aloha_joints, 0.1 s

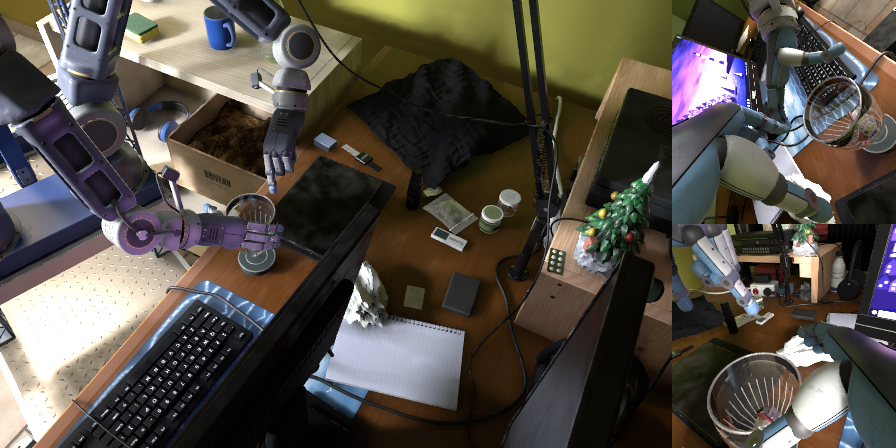R joints -40 29 -8 124 -62 -47 97, 532 263 167, -42 68 -60, 86 50 -3, 81, tips 13 -31 89, 18 110 90, 4 110 91, -10 111 88. L joints 86 20 43 114 32 58 -124, 524 357 221, 12 3 -99, -53 84 -4, 55, tips 12 7 104, 13 -85 105, 5 -37 62, -8 -34 55. Torso joints 439. Camera 1141 -47 949, -49 42 -77, 64 77 2
[1.506, 0.347, 0.743, 1.993, 0.552, 1.018, -2.158, 0.68, 0.012, 0.007, 0.104, 0.013, -0.085, 0.105, 0.005, -0.037, 0.062, -0.008, -0.034, 0.055, -0.700, 0.505, -0.145, 2.169, -1.084, -0.817, 1.694, 1.00, 0.013, -0.031, 0.089, 0.018, 0.110, 0.090, 0.004, 0.110, 0.091, -0.010, 0.111, 0.088, 0.439]

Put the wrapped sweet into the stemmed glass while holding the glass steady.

[1.506, 0.347, 0.743, 1.993, 0.552, 1.018, -2.158, 0.67, 0.012, 0.006, 0.104, 0.012, -0.086, 0.106, 0.005, -0.037, 0.062, -0.008, -0.034, 0.055, -0.635, 0.434, -0.156, 2.155, -1.237, -0.817, 1.815, 1.00, 0.013, -0.031, 0.089, 0.018, 0.110, 0.090, 0.004, 0.110, 0.091, -0.010, 0.111, 0.089, 0.439]
